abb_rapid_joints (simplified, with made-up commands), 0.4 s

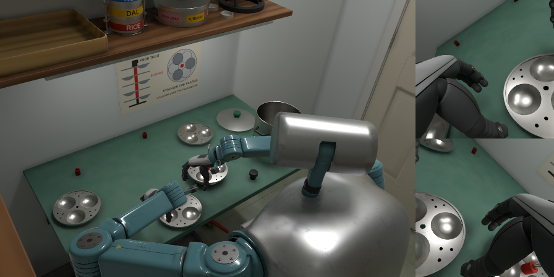R joints 73 27 -73 100 42 -67 57, 554 -33 75, -5 15 -99, 95 30 0, 70, tips 15 4 125, 21 89 125, 4 89 125. L joints 86 45 -94 121 36 -77 99, 507 146 75, 3 -15 -99, -98 -20 0, 70, tips 15 -4 124, 21 -89 125, 4 -89 125. Torso joints 247. Base. Camera -206 562 1042, 60 -51 -62, -61 -79 6
T_ROB_R: MoveAbsJ [72.9,27.3,-73.5,99.9,42.1,-67.4,56.8], v10, fine, tool0;
T_ROB_R: g_MoveTo 70.3;
T_ROB_R: Set_thumb [15.2,4.1,124.7];
T_ROB_R: Set_index [20.8,89.5,125.5];
T_ROB_R: Set_middle [4.0,89.3,125.5];
T_ROB_L: MoveAbsJ [86.3,44.7,-94.2,121.2,36.1,-77.3,99.0], v10, fine, tool0;
T_ROB_L: g_MoveTo 69.6;
T_ROB_L: Set_thumb [14.7,-4.5,124.1];
T_ROB_L: Set_index [20.8,-89.1,125.4];
T_ROB_L: Set_middle [4.2,-89.1,125.1];
Set_torso [247.0];
Set_base [0.0,0.0,0.0];

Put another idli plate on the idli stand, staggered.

T_ROB_R: MoveAbsJ [70.7,26.6,-74.3,98.0,39.7,-65.0,56.7], v60, fine, tool0;
T_ROB_R: g_MoveTo 70.8;
T_ROB_R: Set_thumb [15.4,4.6,124.6];
T_ROB_R: Set_index [20.8,89.8,125.5];
T_ROB_R: Set_middle [3.8,90.0,125.5];
T_ROB_L: MoveAbsJ [83.5,43.7,-95.2,119.6,32.7,-76.0,100.0], v60, fine, tool0;
T_ROB_L: g_MoveTo 69.1;
T_ROB_L: Set_thumb [14.8,-4.4,124.1];
T_ROB_L: Set_index [20.8,-88.9,125.5];
T_ROB_L: Set_middle [4.2,-89.4,125.1];
Set_base [0.2,0.1,0.0];
